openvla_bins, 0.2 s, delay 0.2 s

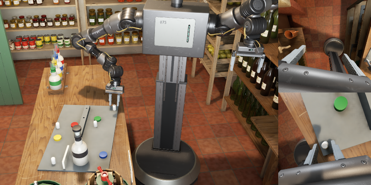R -158 71 1934, -6 97 24, -99 -10 13, 39. L 488 -110 1404, -1 83 55, -99 -9 12, 110. Base. Camera 1187, 1 -83 -55

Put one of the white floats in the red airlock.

128 128 128 128 127 127 34 128 128 128 128 128 128 255 128 128 128
